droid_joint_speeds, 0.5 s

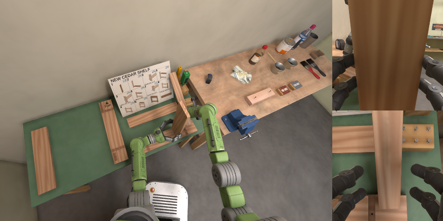R joints -13 7 71 19 32 -85 98, 664 -26 122, 38 22 -90, 50 -87 0, 63, tips 18 -40 146, 18 40 147, -18 40 146, -18 -40 147. L joints 12 -24 50 52 124 -88 12, 525 51 141, 50 -86 7, -87 -50 1, 82, tips 18 50 146, 18 -48 146, -18 -48 146, -18 50 146. Torso joints 750. Base. Camera 203 185 1035, 44 -6 -90, 9 -99 11

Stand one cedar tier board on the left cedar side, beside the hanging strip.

[-0.03, 0.30, -0.43, -0.10, -0.11, 0.31, -0.10, 0.50, 0.000, 0.000, 0.000, 0.000, 0.000, 0.000, 0.000, 0.000, 0.000, 0.000, 0.000, 0.000, 0.00, -0.01, 0.00, 0.01, 0.00, 0.00, 0.00, 0.47, 0.000, 0.000, 0.000, 0.000, 0.000, 0.000, 0.000, 0.000, 0.000, 0.000, 0.000, 0.000, 0.000, 0.000, 0.000, 0.000]
